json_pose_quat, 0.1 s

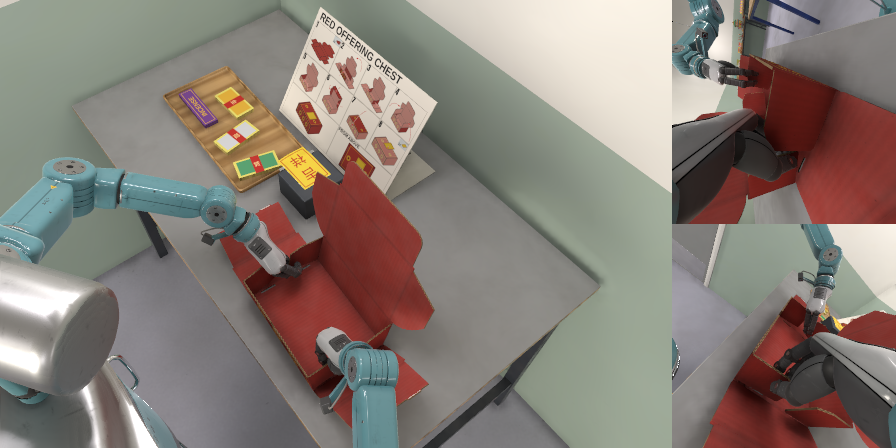R 463 -59 65, 0 1 -100, 17 98 1, 0, tips 17 40 123, 27 51 124, 5 55 124. L 539 184 38, 56 -6 -83, 11 99 0, 0, tips 17 -41 123, 20 -53 124, 6 -53 123. Base. Camera 207 -404 1173, 35 45 -83, 78 -62 -1
{"right": {"position": [0.463, -0.059, 0.065], "rotation": [0.001, -0.087, -0.996, -0.005], "gripper": 0.000, "thumb": [0.017, 0.040, 0.123], "index": [0.027, 0.051, 0.124], "middle": [0.005, 0.055, 0.124]}, "left": {"position": [0.539, 0.184, 0.038], "rotation": [0.293, 0.053, 0.954, -0.017], "gripper": 0.000, "thumb": [0.017, -0.041, 0.123], "index": [0.020, -0.053, 0.124], "middle": [0.006, -0.053, 0.123]}, "base": [0.000, 0.000, 0.000]}

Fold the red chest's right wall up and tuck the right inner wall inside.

{"right": {"position": [0.465, -0.061, 0.053], "rotation": [0.001, -0.084, -0.996, -0.001], "thumb": [0.019, 0.064, 0.111], "index": [0.020, 0.037, 0.117], "middle": [0.005, 0.047, 0.120]}, "left": {"position": [0.538, 0.185, 0.035], "rotation": [0.301, 0.050, 0.952, -0.016], "thumb": [0.022, -0.065, 0.111], "index": [0.020, -0.040, 0.119], "middle": [0.005, -0.042, 0.117]}}
